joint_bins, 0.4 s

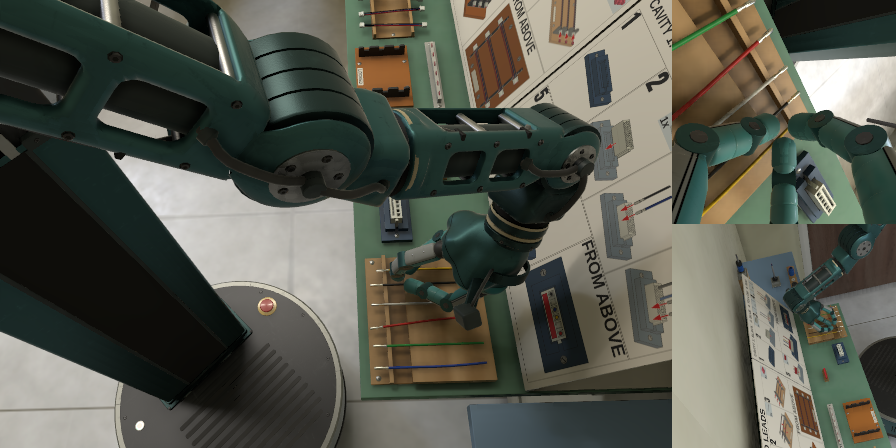R joints -62 34 34 -22 -91 -113, 240 289 826, -50 -39 -77, -86 30 41, 8, tips 0 -13 152, 11 6 152, -11 6 152. Torso joints 787. Base. Camera 362 77 1409, -36 30 -88, 71 70 -5

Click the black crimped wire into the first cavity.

132 98 174 137 131 124 15 128 128 128 128 128 128 128 128 128 128 128 128 128
